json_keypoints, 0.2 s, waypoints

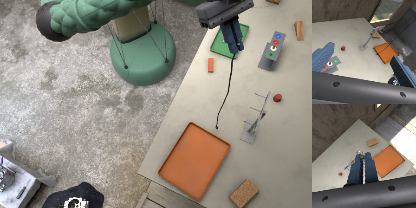R 956 -22 669, 67 4 -74, 5 -100 0, 6. L 641 368 437, 88 -27 -38, -19 -96 23, 110. Camera 1214 -306 1230, -36 9 -93, 45 89 -9
{"right": {"points": [876.1, -26.0, 758.6, 955.5, -8.8, 669.3, 956.9, -34.5, 669.3]}, "left": {"points": [534.7, 399.7, 482.6, 628.5, 305.5, 451.5, 653.3, 429.7, 422.1]}}

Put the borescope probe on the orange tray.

{"right": {"points": [892.2, -60.9, 772.9, 972.9, -47.1, 684.3, 973.3, -72.9, 684.4]}, "left": {"points": [534.9, 399.6, 482.5, 628.7, 305.4, 451.4, 653.6, 429.6, 422.2]}}
